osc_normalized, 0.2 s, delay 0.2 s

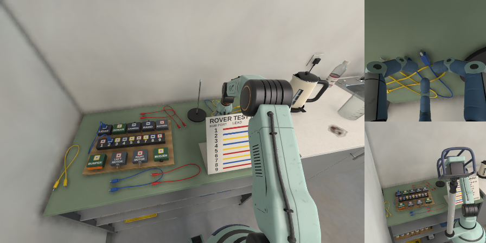R 649 -175 897, 19 -7 -98, 74 67 9, 29, tips 0 -22 133, 19 11 132, -20 11 133. Base. Camera 48 196 1554, 67 -12 -73, -18 -98 0

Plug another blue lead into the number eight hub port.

[0.026, -0.007, -0.087, 0.000, 0.000, 0.000, 0.60, 0.000, 0.000, 0.000, 0.000, 0.000, 0.000, 0.000, 0.000, 0.000, 0.000, 0.000, 0.000]
